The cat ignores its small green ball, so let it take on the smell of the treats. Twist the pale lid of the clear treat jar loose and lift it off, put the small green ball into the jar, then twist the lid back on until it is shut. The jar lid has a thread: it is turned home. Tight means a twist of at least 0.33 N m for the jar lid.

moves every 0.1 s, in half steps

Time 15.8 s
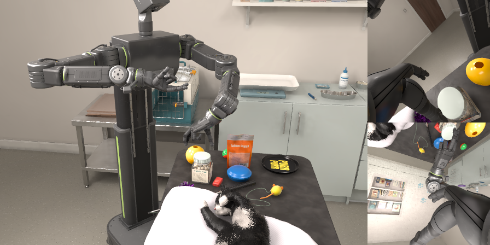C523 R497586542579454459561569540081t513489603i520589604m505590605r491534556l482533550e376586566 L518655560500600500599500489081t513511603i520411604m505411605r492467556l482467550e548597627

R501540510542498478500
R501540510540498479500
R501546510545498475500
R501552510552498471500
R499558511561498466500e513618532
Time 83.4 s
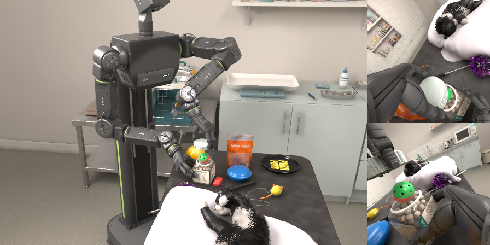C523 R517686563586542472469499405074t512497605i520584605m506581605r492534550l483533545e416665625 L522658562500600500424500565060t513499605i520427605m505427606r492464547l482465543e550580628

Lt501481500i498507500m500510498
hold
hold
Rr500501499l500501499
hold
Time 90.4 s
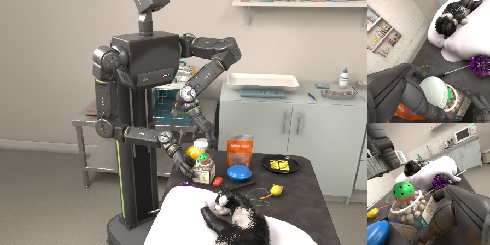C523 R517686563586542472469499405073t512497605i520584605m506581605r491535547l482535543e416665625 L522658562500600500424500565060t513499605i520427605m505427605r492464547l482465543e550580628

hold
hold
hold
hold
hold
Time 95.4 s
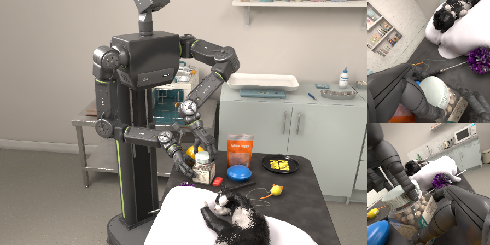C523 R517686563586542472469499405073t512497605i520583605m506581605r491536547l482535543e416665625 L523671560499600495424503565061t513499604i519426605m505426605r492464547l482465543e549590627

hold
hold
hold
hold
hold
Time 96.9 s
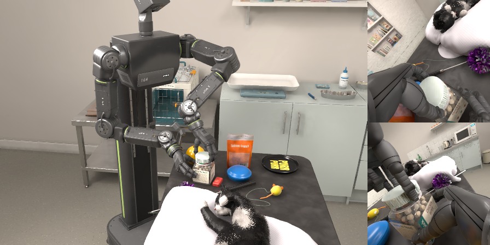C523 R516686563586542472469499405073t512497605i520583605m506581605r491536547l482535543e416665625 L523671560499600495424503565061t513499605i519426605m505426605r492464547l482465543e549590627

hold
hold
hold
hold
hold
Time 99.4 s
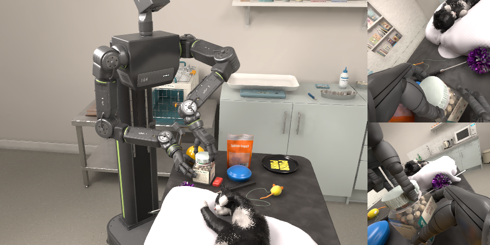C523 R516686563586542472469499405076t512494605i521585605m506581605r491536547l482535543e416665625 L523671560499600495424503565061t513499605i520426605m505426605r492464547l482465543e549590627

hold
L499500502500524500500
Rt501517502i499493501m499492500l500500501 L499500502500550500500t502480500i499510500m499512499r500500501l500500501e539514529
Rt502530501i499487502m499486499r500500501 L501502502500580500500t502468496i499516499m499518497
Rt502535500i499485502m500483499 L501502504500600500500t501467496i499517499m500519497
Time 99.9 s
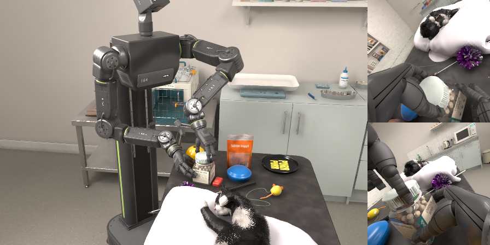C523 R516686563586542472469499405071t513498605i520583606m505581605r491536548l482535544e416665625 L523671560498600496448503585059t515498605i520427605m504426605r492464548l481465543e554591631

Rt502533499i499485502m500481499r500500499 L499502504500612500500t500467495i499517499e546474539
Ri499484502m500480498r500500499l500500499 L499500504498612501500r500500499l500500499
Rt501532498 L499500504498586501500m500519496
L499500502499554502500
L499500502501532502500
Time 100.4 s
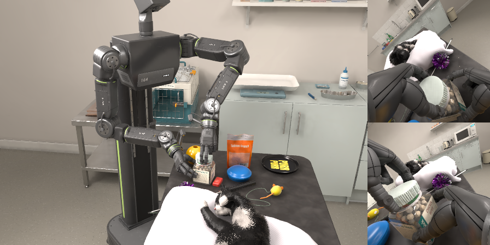C523 R517686563586542472469499405070t513499605i520582606m505580605r491536547l481535543e416665625 L523671560496600497510503599059t514498605i520427605m504426605r492464547l481465543e560585636

L499500502501524502500
L499500502500522500500
L499500502500520500500
L499500502500520500500
L499500502500520500500t499467495
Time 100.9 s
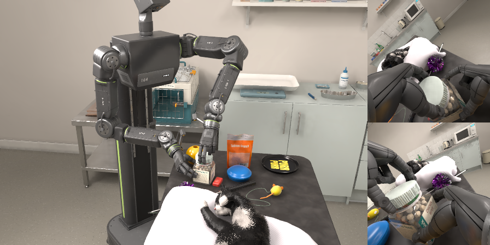C523 R517686563586542472469499405070t513498605i520582606m505580605r492536547l481535543e416665625 L523671560495600498526503596059t514498605i520427605m504426605r492464547l481465543e558580634

L501500502500520500500
L499498498496520499500
L500498500498522499500e467480480
L499500502500536500500e479494485
L499500504502552499500t498466495m501517497
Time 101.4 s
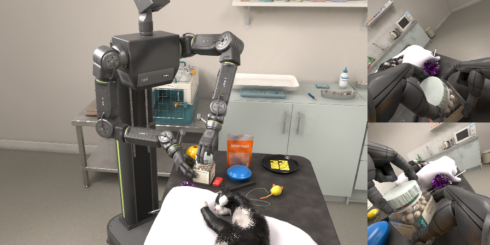C523 R517686563586542472469499405070t513499605i520582606m505580605r491536547l481535543e417665625 L522671560494600497545505589059t514499604i520428606m504428605r492464547l481465543e552575630

L500502506504562499500e509532502
L502500506501574498500e515552502
L499500504499590498500e515580502
Rt500532499i500486502e501504498 L501500502500606500500e498606494
L502500501500612500500e467616480
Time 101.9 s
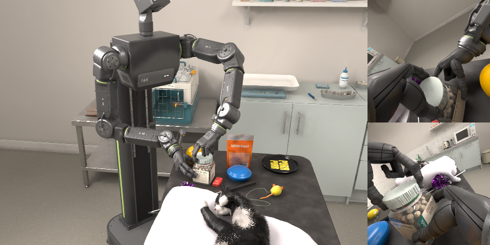C523 R516686563586542472469499405070t513499605i520582606m505580605r491536547l481535543e416665625 L522671560495600502590503543059t512499604i520428606m505427606r492464547l481465543e553587630

L505502503500606500500
L503502503500590500500
L501502504500568500500t500479499i499509499m500511498
L499500502500540500500t500497500i500502500m500502500
Rt498532499 Lt500502500i500501500m500501500
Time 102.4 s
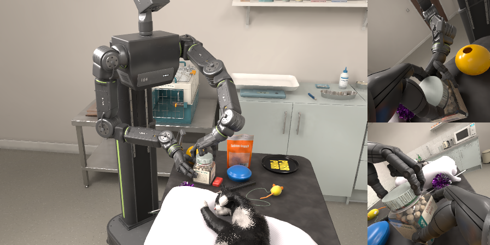C523 R517686563586542472469499405070t513498605i520582606m506580605r492536547l481535543e417665625 L523672561497600505599504490061t513499604i521426605m505426606r492464547l481465543e538603622

L499500502499506498500t499502500i500500501m500499500
R499498502500500500500 Lt498502500i500499500m500499500
Lt499502500i500499500m500498500
Lt500506500i499492500m500492500r500500501l500501502
Lt500509499i499486499m500486500r500501503l500501503
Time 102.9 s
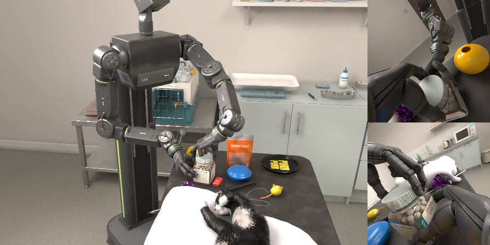C523 R517686563586542472469500405070t512498605i520582606m506580606r492536547l481535543e417665625 L523672560498600505599503489074t512505604i521419606m505419606r492464547l481465543e536604621

Lt500505500i499489499m500490500r500503504l501502505
Rt501533499m500482499 Li499496499r500501505l501501503
Li500501500l500500502
Lr500500503l500500501
Ll500500501
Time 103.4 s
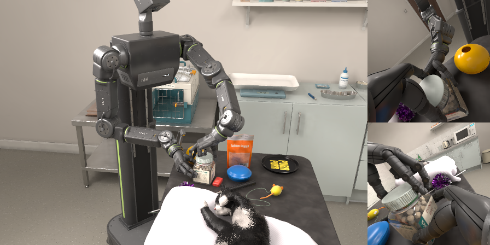C523 R517686563586542472469500405070t512498605i520582606m506580606r491536547l481535543e417665625 L523672560498600505599503489081t512508604i520416606m505412606r492466553l482467548e536604621

Lr500500502l500500501
L499498504500490500500i500496499l500500501
L499498504500470500500
L499500504500442500500r500500501l501501502
L499498504500416500500i500499500e605454558
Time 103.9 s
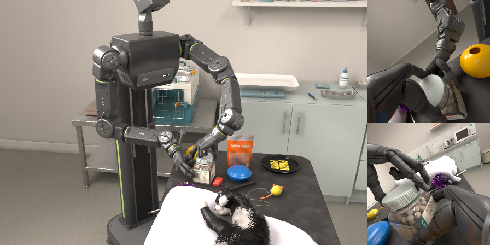C523 R517686563586542472469500405070t512498605i520582606m506580606r492536547l481535543e417665625 L523672560498600505599502510081t512508604i520412605m505412606r492466555l482467550e543600624

Rt502533499 L499496504498396501500
L499494502497386503500
L497494503497384503500
L495496504499384502500
L497496503499394502500
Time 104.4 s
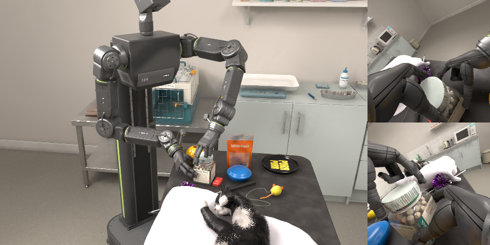C523 R517686563586542472469500405070t512498605i520582606m506580606r492536547l481535543e417665625 L522672560495600501558502581081t512508604i520412605m505412606r492466556l482468550e557584633

L501498504499424502500
L502496501496450501500e468460482
L502498501499468498500e488488493
Rt503533499i498487502 L505500503501474498500
L504502507503474497500
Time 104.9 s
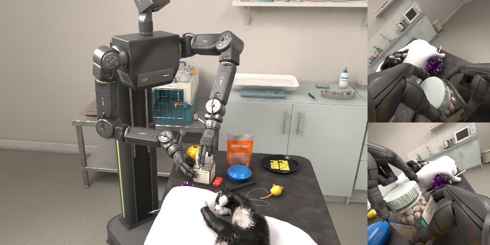C523 R517686563586542472469500405070t512498605i520582606m506580606r492536547l481535543e417665625 L523671560495600497527504596081t512508604i520412605m505412606r492466556l482468550e552574630

L500502506502474499500
L497500505502476499500
L499498502500476500500
L498498501500474500500e509516504
L498500501498450501500e527544513
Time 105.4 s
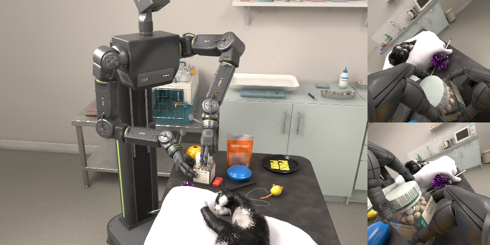C523 R517686563586542472469500405071t513498605i520582606m506580606r492536547l481535543e417665625 L523671560495600497507503600081t512508604i520412605m505412606r492466556l482468550e553575631

L498500501500420500500e534582518
L499500504500398500500e519598509
L502498506502388499500
L500498506499396498500
L497498503499412498500
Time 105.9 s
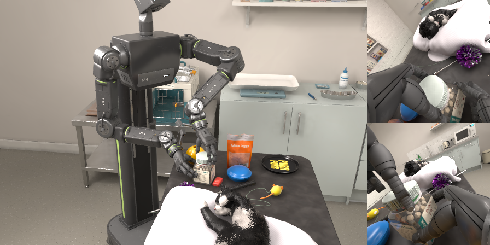C523 R517686563586542472469499405071t513498605i520582606m506580606r492536547l481535543e417665625 L523672561498600495438502578081t512508604i520412605m505412606r492466556l482468550e555591631

L496500501499442498500
hold
hold
L501498502t500496501i500502501m500501500
Lt500493501i500506501m500504500
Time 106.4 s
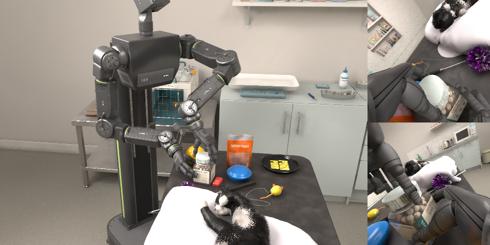C523 R517686563586542472469499405071t513498605i520582606m506580606r492536547l481535543e417665625 L523672561499600495424503565081t512507604i520413605m505412606r492466556l482468550e551594628

Li500505501
Lt500495500i500502500m500504500
Lt500497500i500495499m501504500
Lt500497500m501504500
Lt500502500m500504500
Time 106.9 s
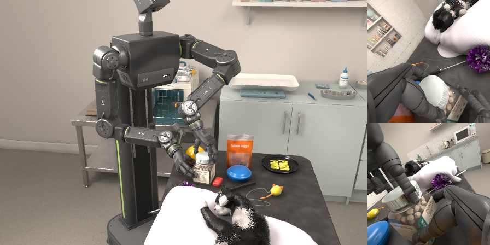C523 R517686563586542472469499405071t513498605i519582606m506580606r492536547l481535543e417665625 L523672560499600495424503565070t512500605i520415606m506419606r492466556l482468550e551594628

Li500497499m500504500
Lm500504500
Lm500504500
Lm500505500
Lt500497501i500499500m500501500
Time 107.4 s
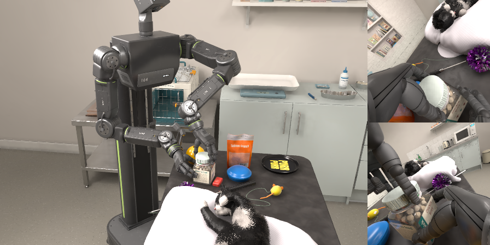C523 R517686563586542472469499405071t513498605i519582606m506580606r492536547l481535543e417665625 L523672560499600495424503565071t512503605i520415606m505424606r492466556l482468550e551594628

Rt501533498i500487501m499482498 Lt501483501i500506501m500507499r500500498l500499498
Lt501470499i499513503m500513498l500500498
Lt502467496i499515502m500516497r500500497l501500498
L499498502500516500500t502470497m500518497l501500498e505490503
L501498502500540500500t502469496i499514502r500500498e523494516
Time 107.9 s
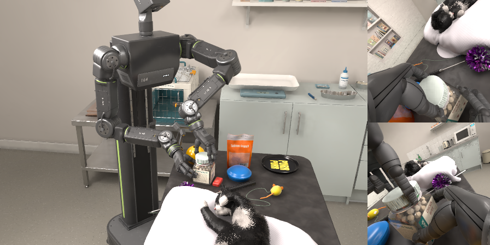C523 R517686563586542472469500405070t512499605i520581606m505580606r491536547l481535543e417665625 L523672560499600495428503569063t513498605i520420607m505426605r492466553l483467547e551594628

L499500502500570500500i499513501m500516497r500500498l500500498e548502538
L501500504500592500500t501467496i499512501r500500498l500500498e564518557
L501500504498604501500
L501500504498610501500r500500498l500500498
L499500502498602501500e522458519
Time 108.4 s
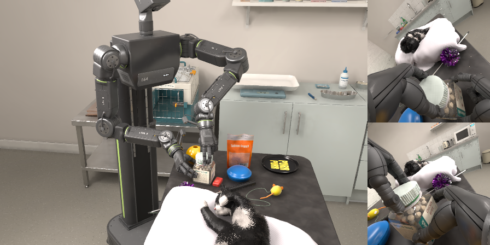C523 R517686563586542472469499405070t512498605i520581606m505580606r492536547l481535543e417664626 L523672561497600497490502599063t513498605i520420607m505426605r492466550l482467545e562594638

L499500502501588502500e501450498
L499500502501578502500r500499498l500499499e480440481
L501500502499566502500e480460481
L502498499496556501500
L499498498498548501500
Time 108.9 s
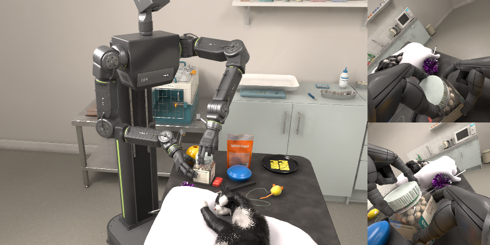C523 R517686563586542472469500405070t512498605i520581606m505580606r491536547l481535543e417665626 L523672560495600499542503591063t513498605i520420607m505426605r492465548l482466543e561585636

L498498501500548500500
L499500502500550500500r499499499l500499499
L501500504500566500500
L501500502498588501500e472578489
L499500502499604502500
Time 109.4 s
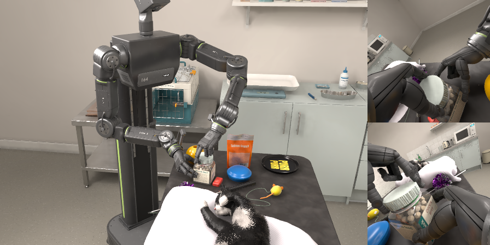C523 R517686563586542472469499405070t513498605i520581606m505580606r492536547l481535543e417665626 L523672560496600502580502560062t514498605i520420607m505426605r491465547l482465543e562602640

R496500501 L498500501499610502500
L496500501501598502500t498467495r500499500
L497500503500582500500
L497500505500554500500t492467495m502514498
hold
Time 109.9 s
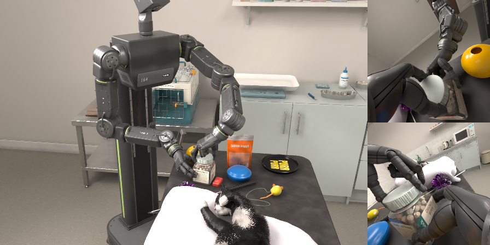C523 R517686563586542471468499405070t513498605i520581606m505580606r492536547l481535543e417665626 L523672560496600504600504504062t519498605i518420607m503427605r491464547l482465543e545609628

Lt489467495
hold
Lt487467495i501511501
Rt499533499
hold
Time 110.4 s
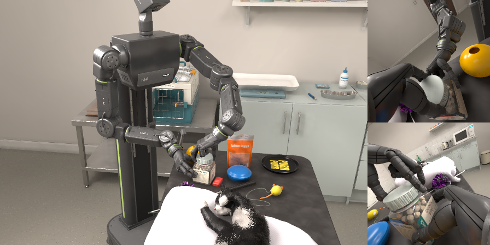C523 R517686563586542470468499405070t514498605i520581606m505580606r492536547l481535543e417665626 L523672560496600504600504503062t517498605i518420607m503427605r491464547l482465543e544609627

Lt487467494i502511501m503514497
hold
Lt486467494
L499498504
hold
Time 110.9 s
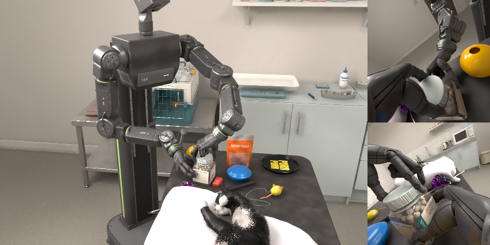C523 R517686563586542470467499406070t514498605i520581606m505580606r492536547l481535543e418665626 L523672560496600504600504503062t515498605i519420607m504426605r491464547l482465543e544609627

Rt498533499
Lt486467494m503515497
hold
Rt497533498
hold
